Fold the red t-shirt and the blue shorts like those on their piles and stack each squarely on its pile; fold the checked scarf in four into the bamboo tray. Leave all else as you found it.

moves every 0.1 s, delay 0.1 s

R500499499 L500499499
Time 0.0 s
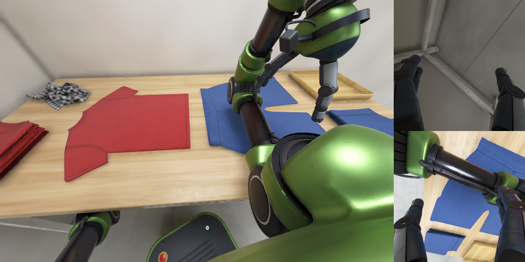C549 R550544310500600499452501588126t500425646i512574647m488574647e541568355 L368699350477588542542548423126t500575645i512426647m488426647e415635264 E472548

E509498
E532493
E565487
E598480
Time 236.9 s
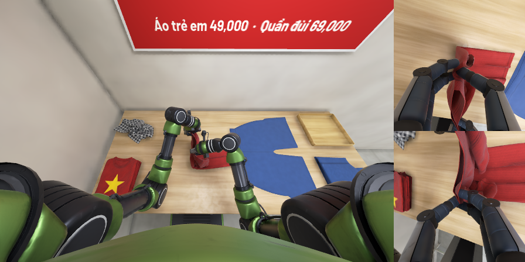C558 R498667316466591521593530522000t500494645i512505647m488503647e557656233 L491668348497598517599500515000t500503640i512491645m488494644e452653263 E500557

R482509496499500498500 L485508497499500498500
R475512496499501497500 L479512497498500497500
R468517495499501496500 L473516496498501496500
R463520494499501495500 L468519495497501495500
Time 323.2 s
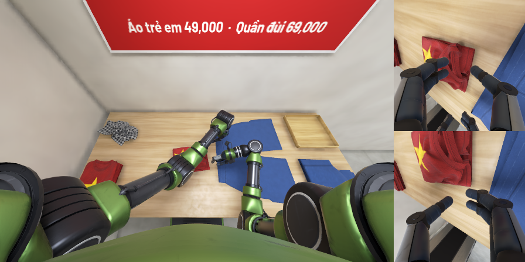C558 R527691311443582492581557512022t500480645i512519646m488519646e553656233 L518692347447584492583554513039t500529645i512473647m488473646e480637282 E500557

L468506496502500487500
L468508496502499486500
L469510497502499486500
L473511497502500486500
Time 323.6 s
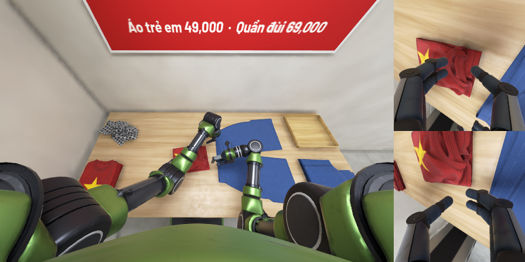C558 R527691311443582492581557512022t500480645i512519646m488519646e553656233 L509694346459591494590541514040t500529645i512472647m488472646e470645276 E500557

L477511498502500488500
L482510498501500490500
L487508499501500493500
L491505499
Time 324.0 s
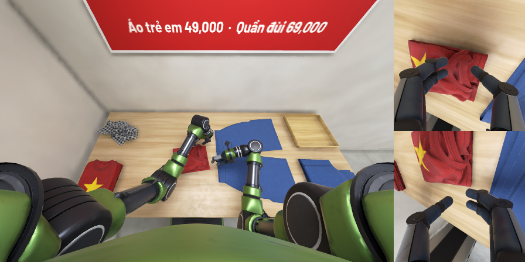C558 R527691311443582492581557512022t500480645i512519646m488519646e553656233 L502698346472596495595529515040t500529645i512472647m488472646e462649270 E500557

L496503499501500498500
L498501499
hold
hold
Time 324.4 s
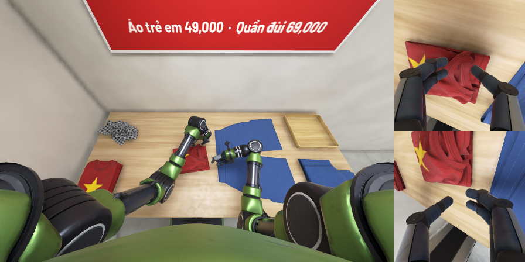C558 R527691311443582492581557512022t500480645i512519646m488519646e553656233 L501699346474597496595526515040t500529645i512472647m488472646e460650269 E500557

B499500500
B492500500
B478499501
B463499502
B452499502
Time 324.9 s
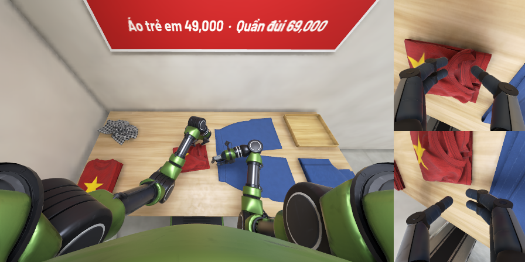C559 R527692309443582492581557512022t500480645i512519646m488519646e553656230 L501699344474597496595526515040t500529645i512472647m488472646e460650266 E500557

B445499502
B443498503
B446498503
B454499502
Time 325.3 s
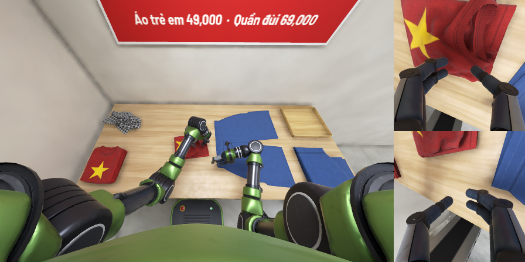C558 R527691311443582492581557512022t500480645i512519646m488519646e553656234 L501698346474597497595526515040t500529645i512472647m488472646e460650269 E500557

B466500502
B481500501
hold
hold
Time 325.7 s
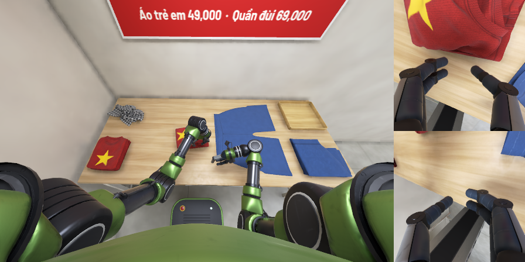C558 R527691312443582493581557512022t500480645i512519646m488519646e553657236 L501698347474597497595526515040t500529645i512472647m488472646e460650271 E500557

hold
hold
hold
hold
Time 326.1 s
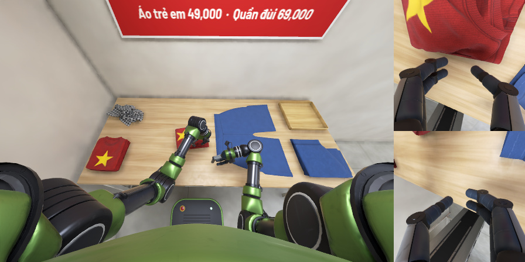C558 R527692310443582492581557512022t500480645i512519646m488519646e553656232 L501699346474597496595526515040t500529645i512472647m488472646e460650268 E500557

hold
hold
hold
L499499502500502499500t500508500i500492500m500492500
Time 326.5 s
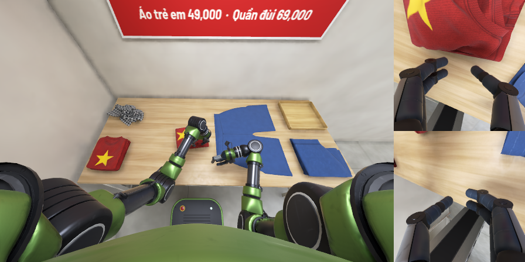C558 R527691311443582492581557512022t500480645i512519646m488519646e553656234 L501699346474597496595526515040t500529645i512472647m488472646e460650269 E500557

L497498503500503498500t500516500i500484500m500484500
L495497507500506496500t500523500i500477500m500476500
L493496511500508495500t500527500i500473500m500473500
L490497514499511494500t500526500i500472500m500471500
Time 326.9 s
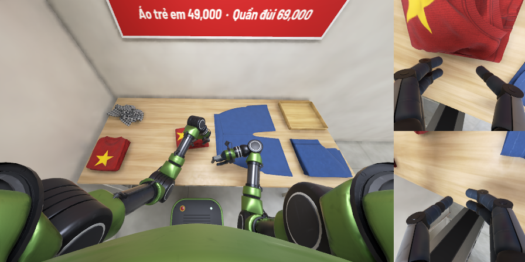C558 R527691311443582492581557512022t500480645i512519646m488519646e553656233 L500699347476597497596524512066t500543646i512459647m488459647e459650269 E500557

L488497517499513493500t500521500i500479500m500480500
L487498518499514492500i500486500m500486500
L487498520499514491500t500509499i500492499m500492499
L486499519499514491500
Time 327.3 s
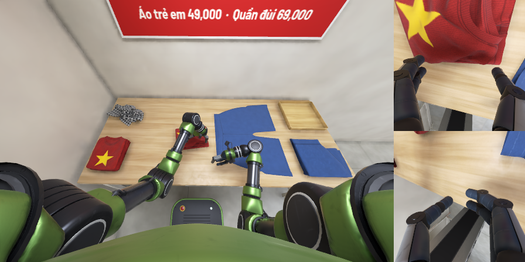C558 R527691311443582492581557512022t500480645i512519646m488519646e553656233 L497698352483598499598517499122t500570646i512430647m488431647e458649273 E500557

L485501519499514492500t500503500
L484504519500515493500m500499500
L483507519500515493500
L484509518500514493500
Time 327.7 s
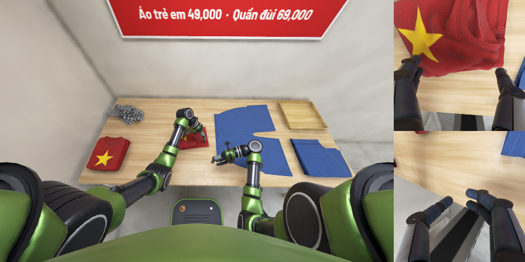C558 R527691311443582492581557512022t500480645i512519646m488519646e553656233 L493698359491600500598508483126t500575645i512427647m488426646e456646279 E500557

L485510516499512494500
L487509513499510495500
L490507509500507497500
L494504505500505498500
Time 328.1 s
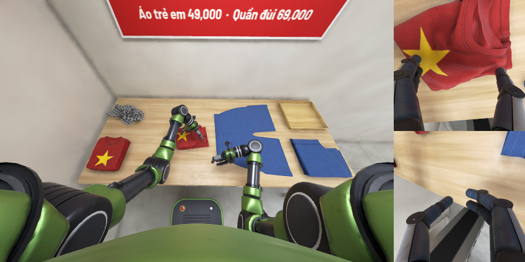C558 R527691311443582492581557512022t500480645i512519646m488519646e553656233 L489702364498600500595501469126t500575646i512427647m488426647e454643285 E500557

hold
L499500500
hold
hold
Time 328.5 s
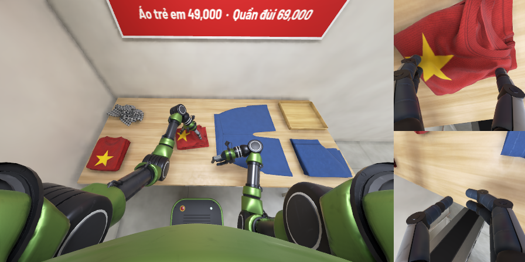C558 R527691311443582492581557512022t500480645i512519646m488519646e553656233 L487703366500600500594500465126t500575646i512427647m488426647e454642287 E500557

hold
L502504499
L504509499
L506514499
L506515499
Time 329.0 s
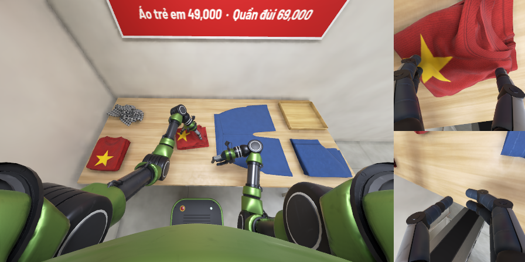C558 R527691311443582492581557512022t500480645i512519646m488519646e553656233 L488705366500600500594500465126t500575646i512427647m488426647e454642287 E500557

L506516500501499500500
L506515499
L504511499
hold
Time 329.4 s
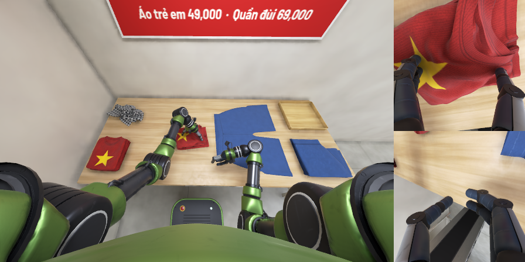C558 R527691311443582492581557512022t500480645i512519646m488519646e553656233 L490710366500600500594500466126t500575646i512427647m488426647e455641288 E500557

hold
L500500499
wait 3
L500500499
L500501499
L500502499
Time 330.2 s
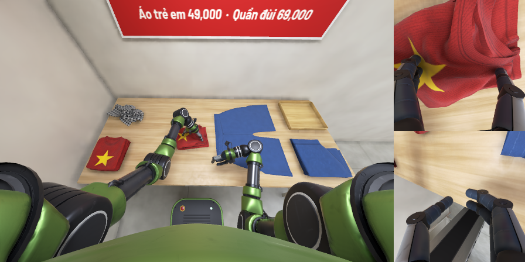C558 R527691311443582492581557512022t500480645i512519646m488519646e553656233 L490711366500600500594500466126t500575646i512426647m488426647e455641288 E500557

L499503499
L499503499
L499503499
hold
